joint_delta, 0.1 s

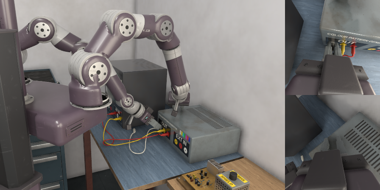R joints 24 39 41 78 -67 -34 29, 572 -298 138, 68 25 -69, 35 -94 0, 27. L joints -47 53 57 40 19 -18 -13, 481 -231 57, 58 -47 -67, -63 -78 0, 11. Torso joints 789. Base. Camera -514 -676 585, 83 44 -33, 48 -88 3

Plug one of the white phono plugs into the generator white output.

R494518502488504517494500 L500502498499501501498516 T499
